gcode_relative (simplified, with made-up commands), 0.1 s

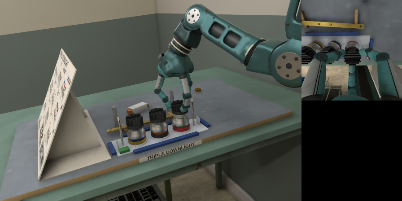R 381 204 924, 2 0 -100, -36 -93 -1, 43, tips 0 -27 152, 26 15 152, -27 16 152. Base. Camera -315 391 1219, 92 -14 -36, -19 -97 -11

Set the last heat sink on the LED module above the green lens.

G91 G1 X-0.3 Y0.0 Z-1.9 A0.0 B0.0 C0.0 S28.0
